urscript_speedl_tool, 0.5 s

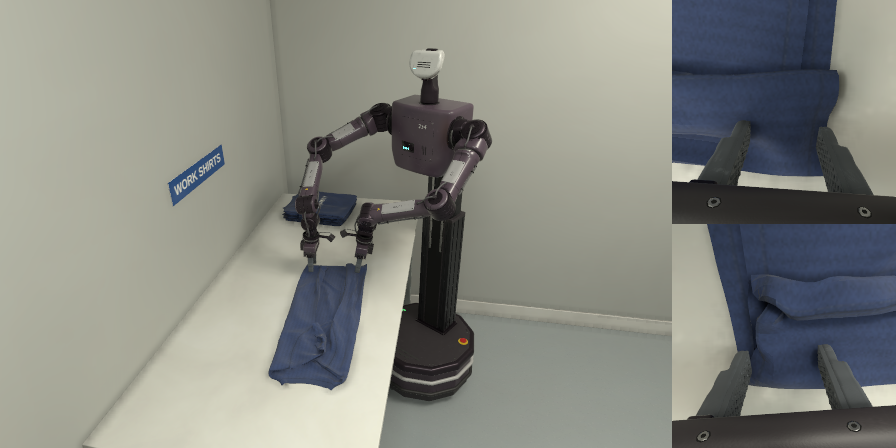R -143 1079 1675, -3 100 1, -15 0 -99, 54. L 51 1080 1658, -19 98 2, 15 0 99, 54. Base. Camera 1909, -2 47 88, 100 4 0

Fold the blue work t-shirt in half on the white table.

speedl(in_tool([0.001, 0.005, 0.026, 0.01, 0.04, 0.00]), a=5) # right
rq_move(130) # right
speedl(in_tool([-0.001, -0.002, 0.026, 0.00, -0.02, 0.00]), a=5) # left
rq_move(131) # left
set_base([0.000, 0.000, 0.000])
